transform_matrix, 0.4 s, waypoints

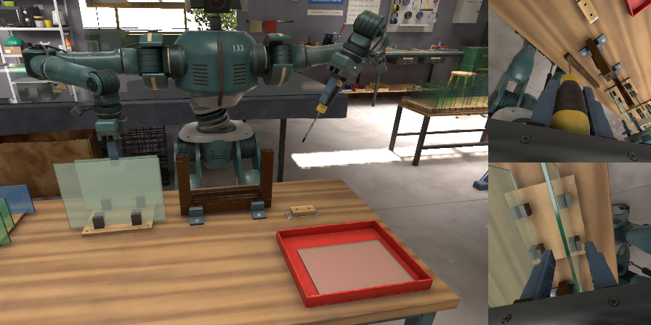R 330 -318 930, 0 -1 -100, -100 1 0, 38. L 362 275 1083, -9 -39 -91, 62 -74 25, 29. Base. Camera 1179 -112 1279, -90 17 -41, 18 98 1
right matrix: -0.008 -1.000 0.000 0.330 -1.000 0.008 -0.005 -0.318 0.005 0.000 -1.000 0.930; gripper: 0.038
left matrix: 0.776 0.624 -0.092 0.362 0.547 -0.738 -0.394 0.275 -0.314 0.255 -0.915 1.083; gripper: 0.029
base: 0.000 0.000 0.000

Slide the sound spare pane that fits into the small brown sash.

right matrix: -0.010 -1.000 0.010 0.330 -1.000 0.010 -0.004 -0.317 0.004 -0.010 -1.000 0.917
left matrix: 0.776 0.624 -0.092 0.362 0.547 -0.738 -0.394 0.275 -0.314 0.255 -0.914 1.083; gripper: 0.001
base: 0.000 -0.001 -0.001
